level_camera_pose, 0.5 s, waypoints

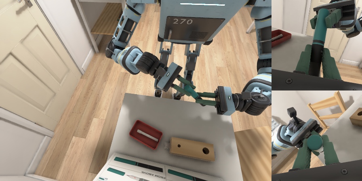R 190 463 283, 81 22 -54, -58 38 -72, 23. L 238 510 274, -98 5 19, 19 0 98, 22. Base. Camera 614, -5 85 53, 100 6 0
R547616321581522446442538428023 L560628318402505519519500598022 B500500500

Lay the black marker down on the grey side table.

R545614321582523447442538428000 L558626319402503519519501598000
